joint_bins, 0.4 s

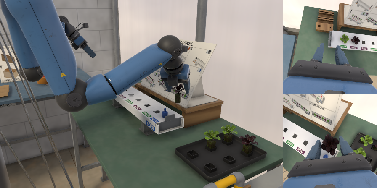R joints 9 8 110 27 -89 140, 569 -188 1054, 49 38 -78, 61 -79 0, 59. L joints 45 -3 136 31 -103 145, 414 395 1124, 64 -6 -77, -9 -100 1, 38. Torso joints 806. Base. Camera 45 -847 1321, 45 83 -33, 87 -48 -2

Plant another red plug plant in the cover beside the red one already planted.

92 133 125 137 119 115 157 128 128 128 128 128 128 103 128 128 128 128
